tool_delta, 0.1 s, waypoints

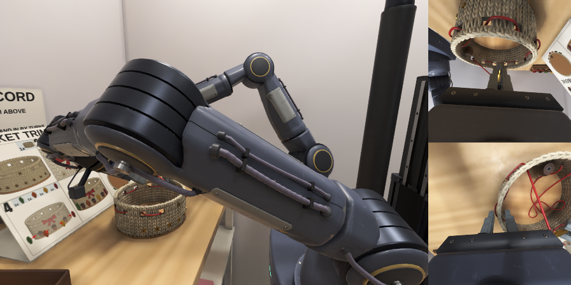R -148 260 668, 1 100 0, -36 0 -93, 24. L -206 220 562, 40 64 66, -86 0 52, 7. Base. Camera 347, 0 20 98, 100 -1 0

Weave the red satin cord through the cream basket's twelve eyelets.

R499501499500499500497 L500500500500500500493 B500500500
